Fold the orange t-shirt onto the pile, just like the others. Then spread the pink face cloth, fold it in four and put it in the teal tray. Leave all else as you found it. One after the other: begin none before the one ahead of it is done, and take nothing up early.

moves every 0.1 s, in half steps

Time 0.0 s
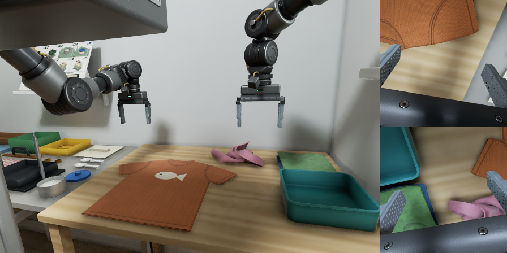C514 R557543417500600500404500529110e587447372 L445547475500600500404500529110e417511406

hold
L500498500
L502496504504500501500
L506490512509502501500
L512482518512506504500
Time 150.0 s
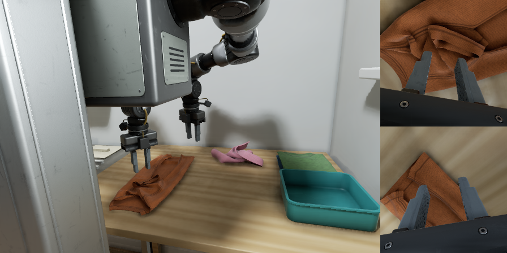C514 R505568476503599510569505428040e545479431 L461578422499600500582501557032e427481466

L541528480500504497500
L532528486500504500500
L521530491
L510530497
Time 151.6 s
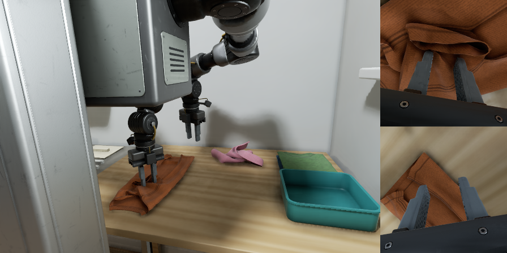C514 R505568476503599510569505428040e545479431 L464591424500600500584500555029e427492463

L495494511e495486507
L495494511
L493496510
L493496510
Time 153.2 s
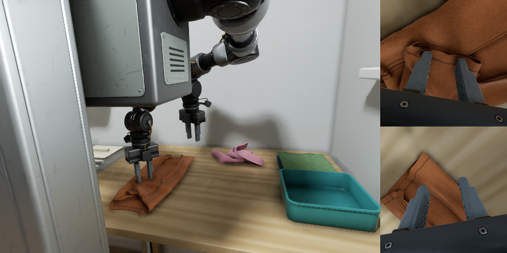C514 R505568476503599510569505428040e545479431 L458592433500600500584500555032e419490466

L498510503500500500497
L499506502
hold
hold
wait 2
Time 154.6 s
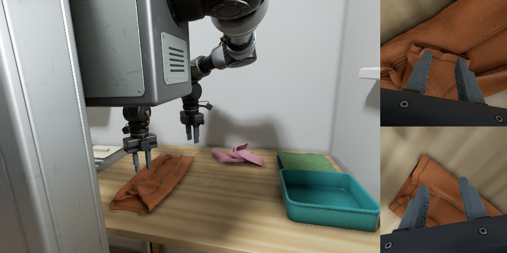C514 R505571477501600508556506418040e544482431 L457584437500600500583500556032e416483469

R497508505498514503500 L498486520498490496500
R497510505499514504497 L497488525498488499500
R495510504499516504500 L499488529498488496500e478482507
R497508505499518504497 L501488533498486496500
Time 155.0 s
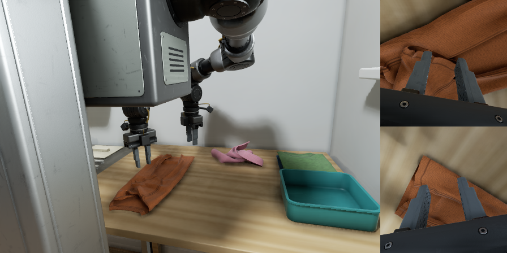C514 R504573478499600507546507412037e542484431 L457581442503600498578499563032e410480471

R497510505498516503500 L502488538498486496500
R497510505497516505500 L500490544498486496500
R495510507498518506500 L499490546498486496500
R497510505499518504500 L501492547498486496500
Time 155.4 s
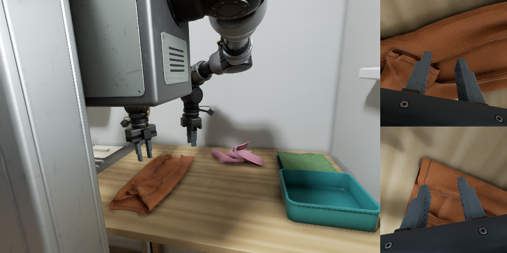C514 R503575479496600505534506406037e541487431 L457578452506600497570498571032e404477472

R497510505499518504500 L504492550498486496500
R497510505498518506500 L506492551498486496500
R497510505498518506500 L506492551498486496500
R495510507498518503500 L507494549498486496500
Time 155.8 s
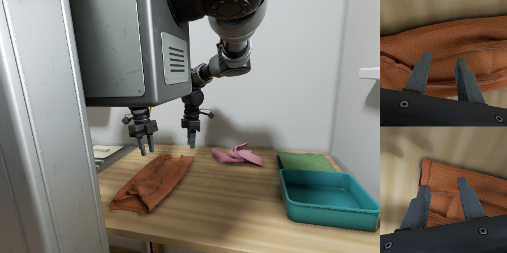C514 R502578480492600505520506402037e540489430 L458577463509600496562497578032e400476472

R495510507498518503500 L508496547499486494500
R495510504499518504500 L509498546499484494500
R497510505499518504500 L510500541498486496500e504496501
R498510506498518506500 L512500538497486498500
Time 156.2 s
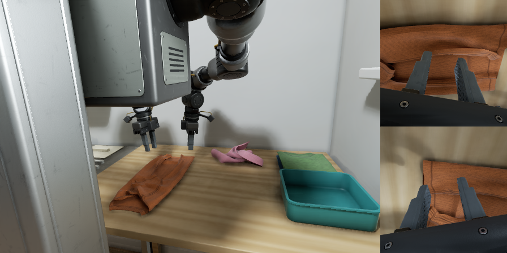C514 R501580482490599505506505400037e538491430 L460576473513599496553497585032e399475472

R497510505498516506500 L513502536498486499500
R497510505498516503497 L510508534498488499500
R497510505498516503500 L510510531498488496500
R497508505499516504500 L510512531498488496500
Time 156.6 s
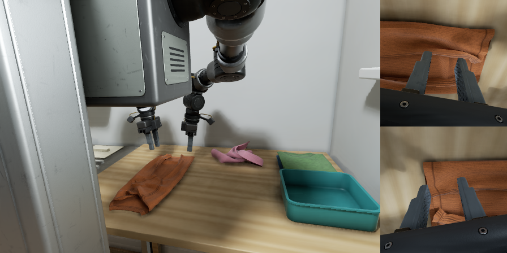C514 R500582483487599504493503400034e536493430 L462578481515599495544498590032e401477472

R497508505499514504500 L510516531498488499500
R497508505498514503500 L514516529498490499500
R497508505498514503500 L513516526498490499500
R497508505499514504500 L510516527498490499500
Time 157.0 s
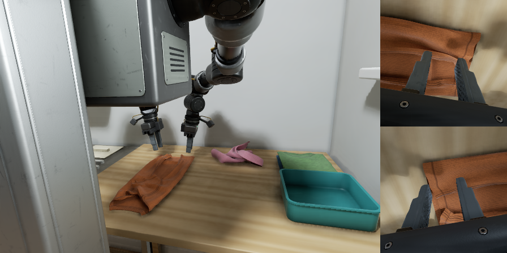C514 R500584484485599505482502402034e534495429 L465581487517598494537499593032e405481471

R498506503499512504500 L509518526498490499500
R498506503499510502500 L511516523498492499500
R498506503499510502500 L511516520500492497500
R498506503499510502500 L508514516500492497500
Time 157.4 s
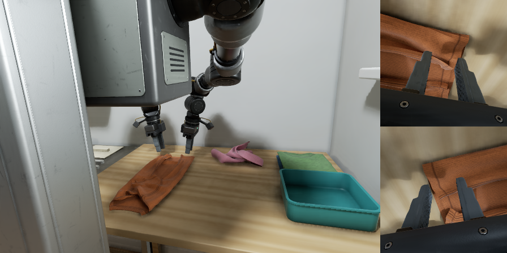C514 R499586485483598505474500404034e533496429 L467585492518598494530500595032e409484470

R499502502499506502500 L505508511500496500500
hold
hold
hold
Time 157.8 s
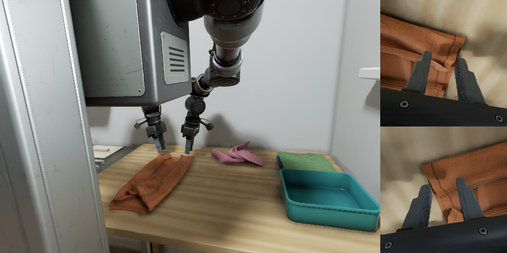C514 R499586485482598505471500404034e532496429 L468586494518598494529500596032e410485469

R500502500 L500502500502500501503
R500506500501500498500 L499506502
R500510500500500497500 L497510500500500503500
R502510501498500496500 L497512500501500506500
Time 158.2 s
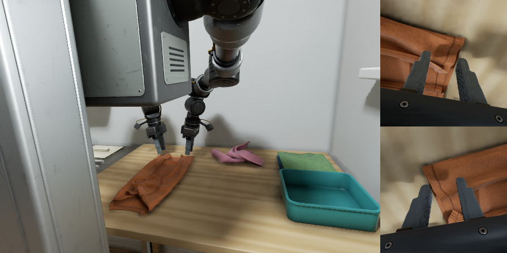C514 R499587485483598505471500404034e531497429 L467587494517598495529500596035e411486469

R500510503499500494500 L497512500
R502512504 L497512500502500504500
R502512501500500497500 L497512500502500504500
R502512501500500497500 L499510502502500504500
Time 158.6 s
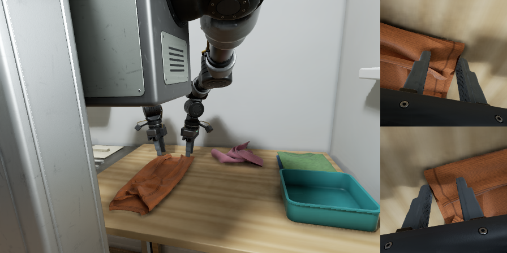C514 R499590486486599504471500404034e525497430 L467590494514599496529500596035e414488468

R502510501500500497500 L500508500
R502506501500500497500 L499506502500498503500
L499504502
R500502500
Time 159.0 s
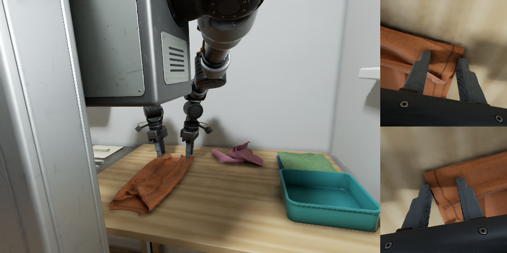C514 R499591486488599504471500404034e521497430 L467592494512599496528500596035e416489468

hold
hold
hold
R500502500 L500502500
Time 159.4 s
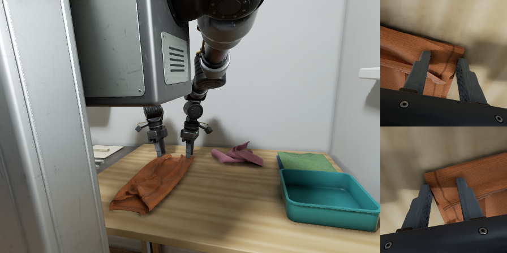C514 R500592486488599504471500404034e520497430 L467592494512599497528500596035e416489467

R500504500 L500506500
R498506499 L501506498
R498506499 L501506498
R498506499 L500506500
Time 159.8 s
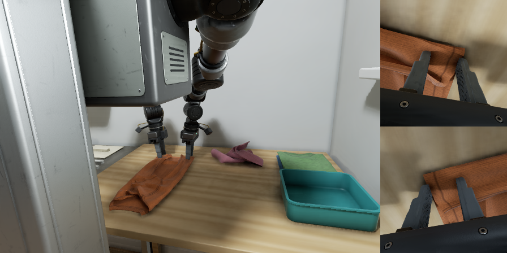C514 R499593486488599504471500404034e518498429 L467593494512599497528500596035e416490467

R500506500 L500506500
R499506502 L501506498
R499506502 L501506498
R499506502 L500506500
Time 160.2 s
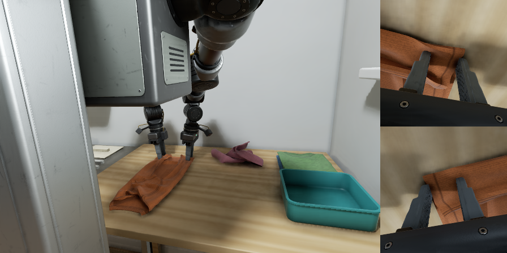C514 R499594486488599504471500404034e514499429 L467594494512599496528500596035e417491467

R500506500 L500506500
R500506500 L500506500
hold
R500506500
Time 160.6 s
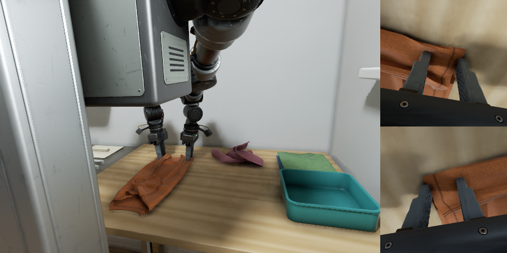C514 R499595486488599504471500404034e512499429 L467595494512599496528500596035e418491466

L500506500
hold
R499508502
hold
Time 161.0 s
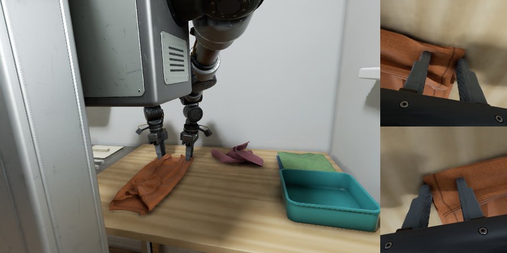C514 R499595486488599504471500404034e511499429 L467595494512599496528500596035e418491466

R500506500500500500496 L500506500500500500494
L500508500
hold
hold
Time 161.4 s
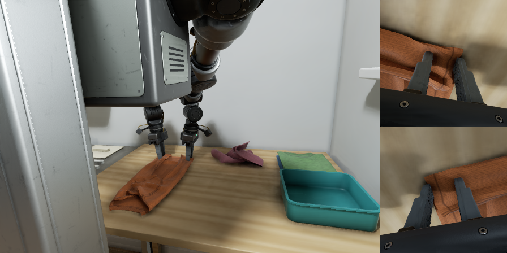C514 R499595486488599504471500404030e511499429 L467595494512599496528500596029e418491466

R499508502500500500495 L502506501502500501496
hold
R502508501500500500495 L500506503500500500495
hold
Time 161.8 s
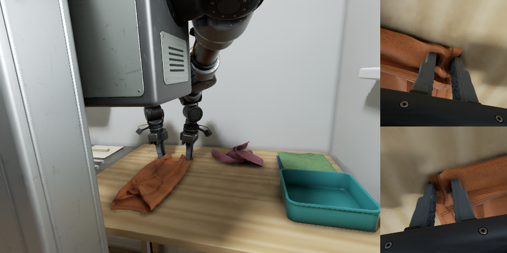C514 R499595486488599504471500404021e511499428 L467595494512599496528501596021e418491466

R502506501500500500495 L500508503503500500495
hold
R502508501501500498495 L499506502500500500495
hold
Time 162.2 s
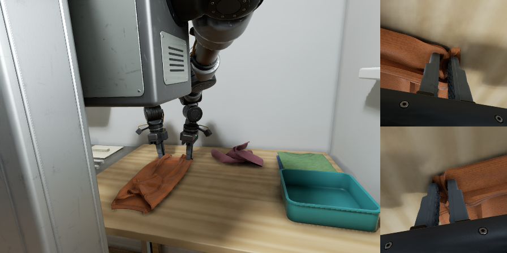C514 R499595486488599504471501404012e511499428 L467595494512599496528500596012e418491466

R502508501500500500496 L499508504500500500497
hold
R500508500500500500497 L500508503502500501497
hold
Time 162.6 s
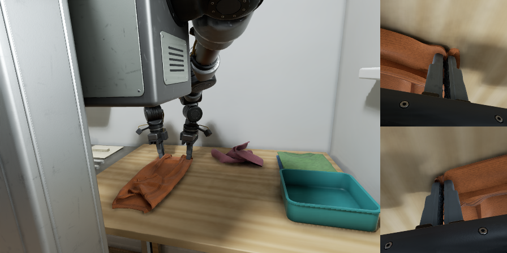C514 R499595486488599504471501404004e511499428 L467595494512599497529500596004e418491466

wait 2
L499506502
hold
L500508503
R500506500
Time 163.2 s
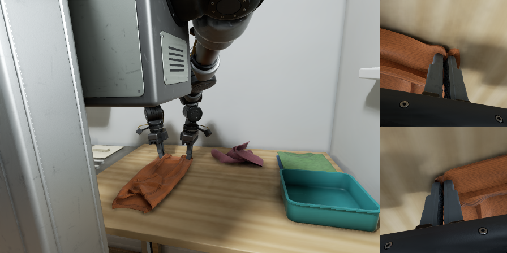C514 R499595486488599504471501404004e511499429 L467595494512599497529500596004e418491466

hold
R500508500
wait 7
L499506502
hold
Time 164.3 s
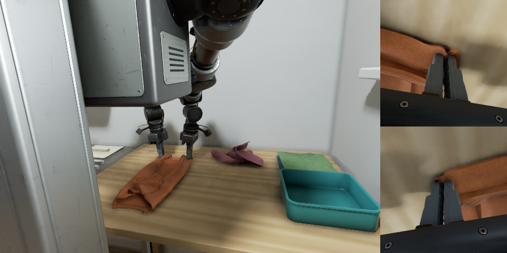C514 R499595486488599504471501404004e511499429 L467595494512599497529500596004e418491466

L500508503
hold
hold
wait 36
R499504494e529502504 L499496502
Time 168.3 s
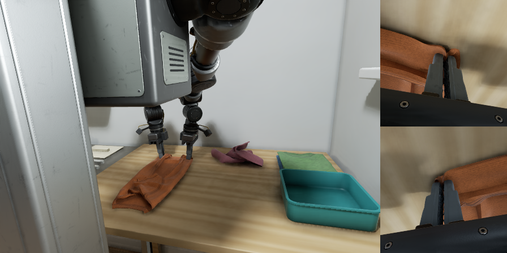C514 R499595486488599504471501404004e511499428 L467595494512599497529500596004e418491466

R499488494e561496507 L500486500501500498500
R501476498e568490504 L498478499
R501468498502500501500e559490503 L499472494
R499468492e552492500 L499470492501500498500
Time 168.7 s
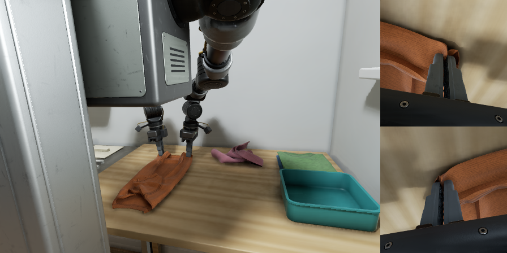C514 R499591486488599504471501404004e524497430 L467591493512599497529499596004e414488468

R497468490 L497470493
R497470490502500501500 L496472492
R499472492 L497472490
R498472489 L498470489501500498500
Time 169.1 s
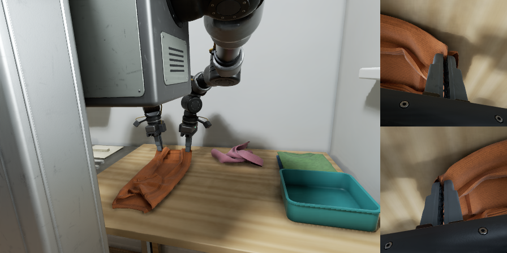C514 R498584484488599506471502404004e533496429 L466584492513599498529498596004e410483470

R495470487 L496470488
R494470484502500501500e528486502 L493470485501500498500
R496470482 L494470484
R495470479 L495472479
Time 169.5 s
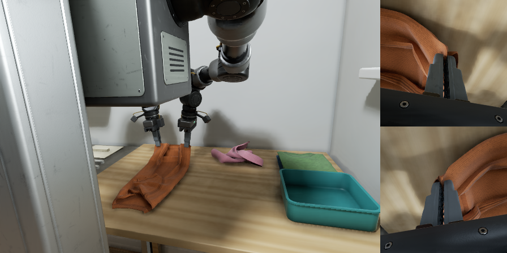C514 R497577480488599507471503404004e540493429 L465577489514599499528497596004e405479471

R493470475502500501500e529480501 L495470477501500498500
R491470471e532470500 L492470473
R490470469e527472500 L490470469501500498500
R489472467502500501500e524474500 L489472467
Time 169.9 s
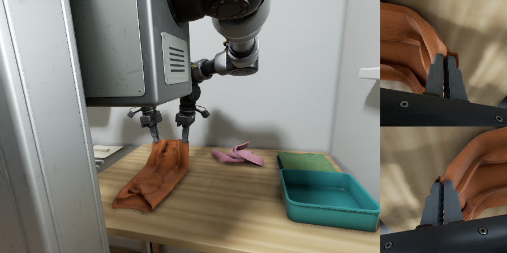C514 R495570474487599508471504404004e546488429 L464571483515599500528496596004e399475472

R490476466e522472501 L489474467
R491478464500500500500e519470501 L490478466501500498500
R491480464500500500500e517472500 L491482464
R488482462502500501500e512480501 L489482463
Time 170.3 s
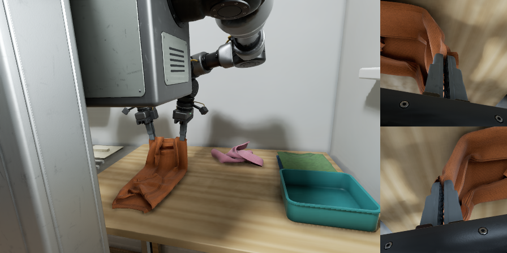C514 R493565467487599509471505405004e551482429 L461566475516599501528494596004e394473473

R488482462e513480499 L488482462501500498500
R489484460502500501500e509478501 L487484459
R489484457e510480500 L489484457
R485486455e503478502 L489486457500500500500
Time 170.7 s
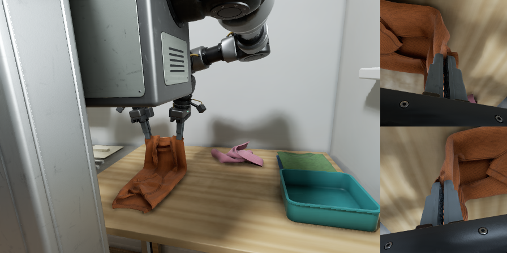C514 R491562458487599511470506405004e554477429 L459562466517598502528493596004e391471473

R485488455501500498500e499472504 L487488456501500498500
R485490455503500500500e498482503 L487490456
R485490455 L486492454501500498500
R488494455 L486494454
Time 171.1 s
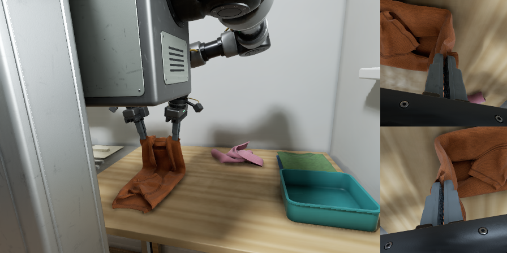C514 R487559448487598512470508405003e553474429 L456559457518598503528492596004e389470473

R488498455502500501500 L487498456
R485500455e489494505 L487500456500500500500
R487502456e480482508 L487502456501500498500
R485504455e481484509 L487506456
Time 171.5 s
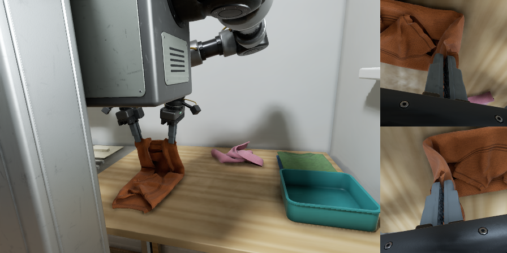C514 R485559438486598513470509405003e551472430 L453559447519598504528491596004e390471473

R485508455502500501500 L487508456501500498500
R488510455 L488510455e520508499
R490510456 L490510456
R489512457503500500500 L489512457503500500500
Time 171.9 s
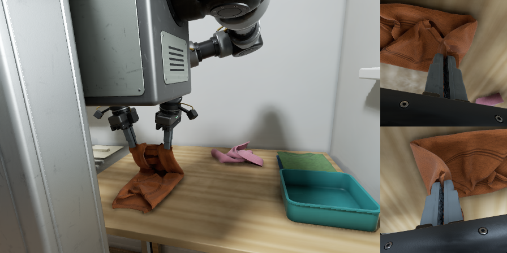C514 R482561428486598514470510405003e547474431 L450561437520598505527490596004e394473473

R487512459e466500510 L487512459
R485512460e459486513 L486514461
R488512462e464496509 L488514465501500498500
R489514463502500501500e469512505 L490514466e535508495
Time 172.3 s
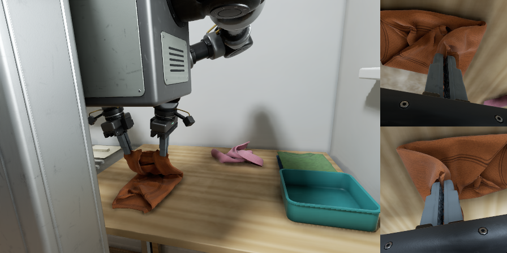C514 R479564419486598516470511405003e539473433 L447564429521598506527488596004e400478472

R490516466 L493516465e545500495
R492520467 L492520467501500498500e539510493
R493522468503498500500 L490522469e531524490
R491522471 L489522470e528532488
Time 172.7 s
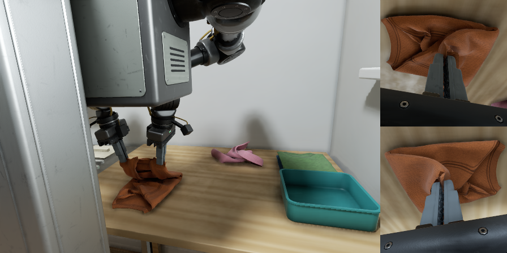C514 R477568412485597517470513405003e532478434 L446569421522597507527487595004e408481471

R490524473 L491524471501500498500e526538487
R491526474 L491526474
R495526477503502500500 L493526478
R495524479 L496526482503500500500
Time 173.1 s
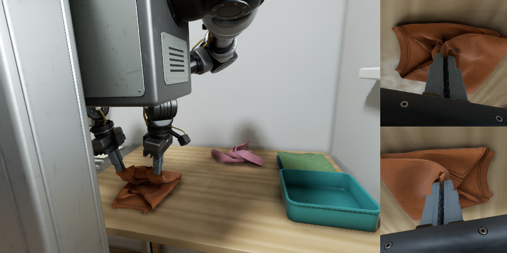C514 R475574407486597519470514406003e526485433 L444574416523597507527486595004e412489468

R494524481502500501500 L496524482
R494524484 L496524482
R496526485 L496524485
R496526485503500500500 L496526488501500498500
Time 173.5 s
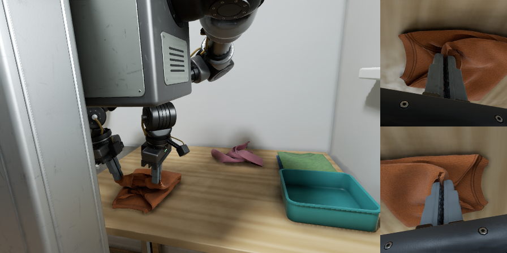C514 R474579403485597519470514406003e524491432 L443580412523597509527485595004e415496465

R496524488 L495526489
R495522489 L494524491501500498500
R499522492 L497520493
R499514494 L501512496
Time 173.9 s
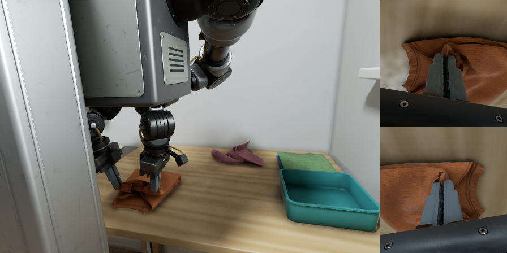C514 R473585401486597520470515406003e522497430 L442585410524597509527484595004e410503463

R501504498
hold
hold
R500504500502500501500 L500504500
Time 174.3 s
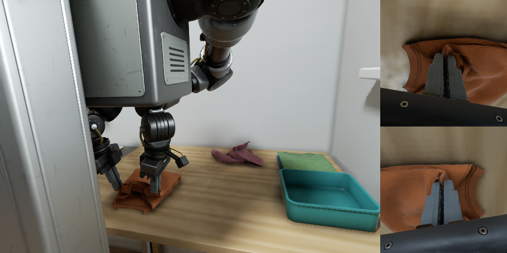C514 R473585400485597520470515406003e523498429 L442585410524597509527484595004e409504463

R500508500 L501506498
R500510500 L500508497503500500500
R500510500503500500500 L500510497
R501510498 L500512500
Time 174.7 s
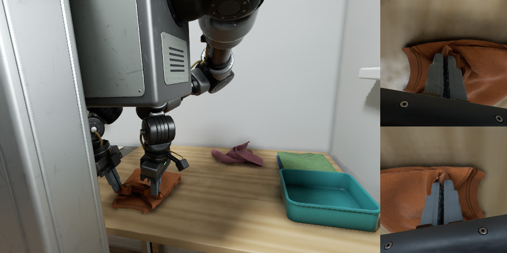C514 R473587400485596522470517406003e523500429 L442587410524596510527483595004e409506462

R498510499 L500510500
R498510499 L498508499501500498500
R500510500502500501506 L498508499501500498506
hold
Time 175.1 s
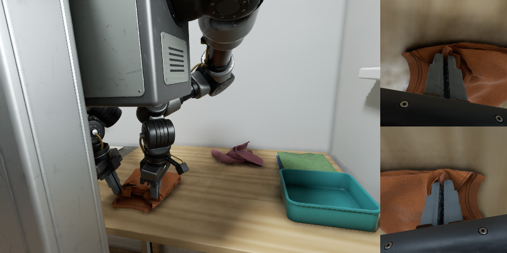C514 R473589400485596523470517406003e524502428 L442589410525596511526482595006e405508461

hold
hold
R500500500500500500511 L500500500500500500510
hold
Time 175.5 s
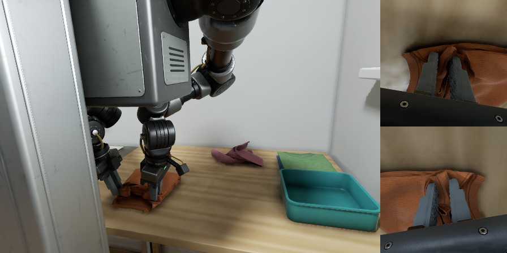C514 R473590400485596523470518406020e524502427 L442590410525596511527482595019e404509461

R500498500500500500510 L501498498500500500510
R500496500 L501496498
R500494500 L500494500
R500490500 L500490500
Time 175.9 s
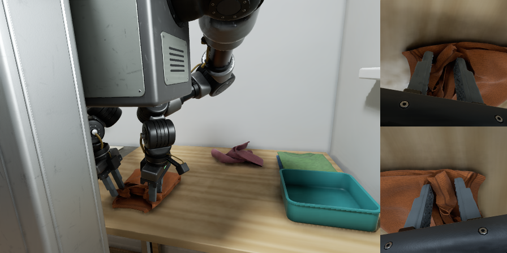C514 R473589400485596523470518406030e524502428 L442589409525596511526482595029e406508462

R500484500 L500484500
R501480498 L500480500
R501480498 L502480501
R500480500 L502480501
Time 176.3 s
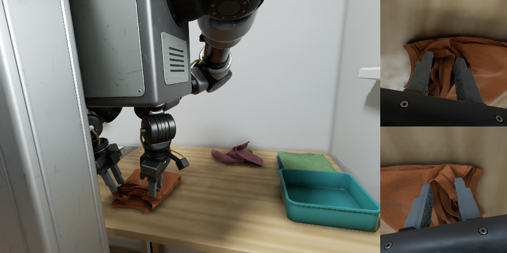C514 R473585400485596523470518406030e522498429 L442585410525596511527482595029e414503462

R499482502500500500497 L500482500499500502497e541466505
R500484503497500500500 L499486502496500502500e507474507
R500486503493500503500 L500488503494500501500e471486514
R501490506492498504494 L501490506493502500494
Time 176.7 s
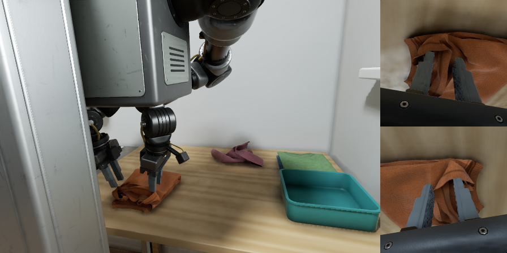C514 R473581401484597521470515406027e523495430 L442582410524597509527485595026e416498464

R501490508492498504492 L503490510490502500492
R503492510492500504500 L505490511490500500500
R502492514492500504496 L505490513492500501497
R506494516492498504500 L504492515492502501500
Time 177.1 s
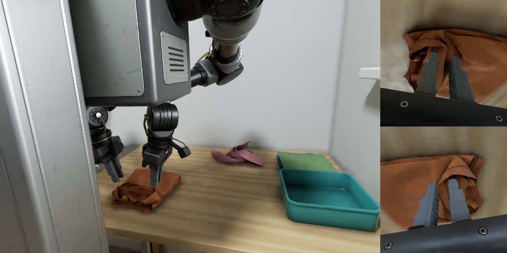C514 R474579403481597515470509405015e533494430 L443579412523597502527491596015e403496467

R507494517494498505497 L506494516491502499497
R506496516494500505500 L506496516491500499500
R504496518493500503500 L504498518493500500500
R506498516493498503500 L506498516494502501500
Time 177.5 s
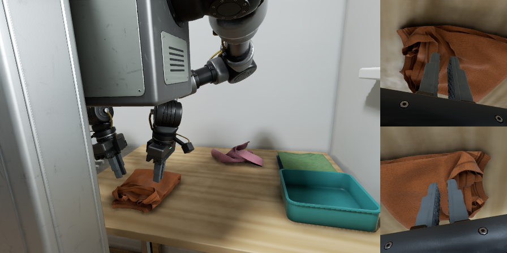C514 R475578407478597510471503404012e542492429 L444579416523597496528497596012e392494468

R505498513495498504500 L505498513494502501500
R504500508 L504498508
R500500503500500500503 L500498503498500499503
R498500499500500500500
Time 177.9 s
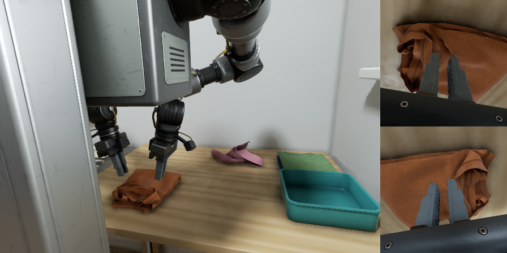C514 R476578409477597507472500404012e546492428 L445578418523597493529500596012e389493468

hold
R500500500500500500495 L500500500500500500494
hold
hold
